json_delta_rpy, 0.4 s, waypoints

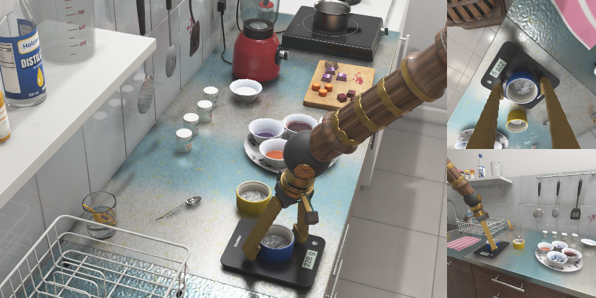R 577 340 908, 27 0 -96, 0 100 0, 112. Camera -357 951 1951, 73 -37 -58, -44 -90 2

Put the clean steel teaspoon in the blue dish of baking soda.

{"arm": {"position": {"x": -1.2, "y": 0.7, "z": 5.7}}}
